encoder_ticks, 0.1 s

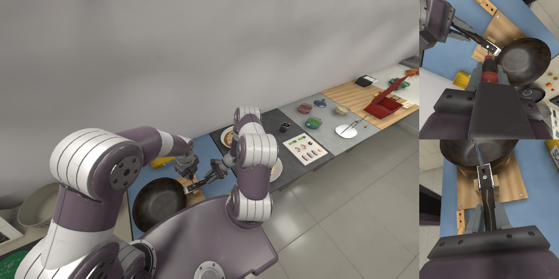R joints 27 39 51 94 65 45 -5, 300 -153 110, -1 73 -68, 100 1 -1, 27. L joints -46 11 29 105 0 35 -109, 298 -61 277, 0 0 -100, -42 91 0, 31. Torso joints 883. Base. Camera 10 -34 892, 56 -25 -79, -41 -91 0
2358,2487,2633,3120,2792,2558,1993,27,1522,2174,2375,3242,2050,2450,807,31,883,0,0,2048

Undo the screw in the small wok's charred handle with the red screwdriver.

2357,2487,2634,3120,2794,2560,1991,1,1521,2171,2377,3246,2046,2444,748,21,883,0,0,2048
